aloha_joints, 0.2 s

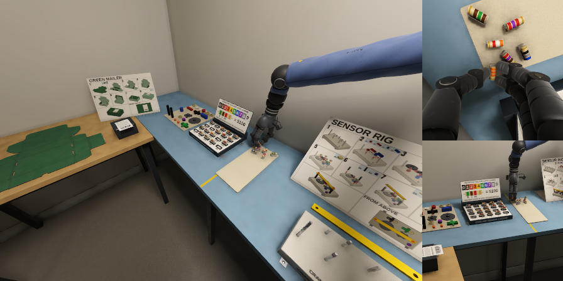R joints 118 30 -126 99 -62 26 39, 795 -160 34, -6 9 -99, -47 88 11, 7, tips 0 -15 177, 15 15 178, -15 15 178. Torso joints 533. Camera 142 9 540, 77 13 -62, 16 -99 0
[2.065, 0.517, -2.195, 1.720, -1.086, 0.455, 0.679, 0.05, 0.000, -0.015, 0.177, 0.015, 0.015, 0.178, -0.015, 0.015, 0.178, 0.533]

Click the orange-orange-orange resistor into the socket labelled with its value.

[2.065, 0.518, -2.195, 1.720, -1.086, 0.454, 0.680, 0.00, 0.000, -0.014, 0.177, 0.015, 0.016, 0.178, -0.015, 0.014, 0.178, 0.533]
